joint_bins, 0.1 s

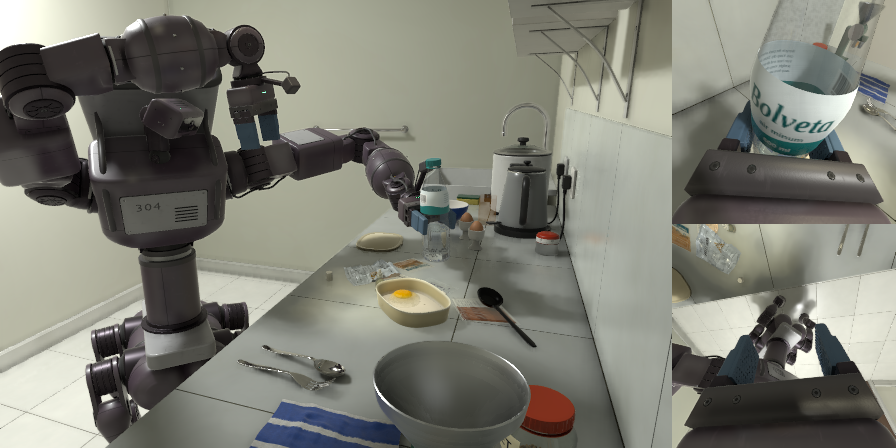R joints 155 31 -73 89 -58 89 52, 529 179 379, -3 15 -99, 70 -71 -13, 71. L joints -38 82 56 120 -26 -12 -68, 623 544 181, 98 -7 -18, -9 -99 -8, 60. Torso joints 89. Camera 1452 -59 449, -89 38 -26, 40 92 -2

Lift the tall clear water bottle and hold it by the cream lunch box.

128 124 129 121 125 129 156 187 122 135 131 137 128 121 123 155 127
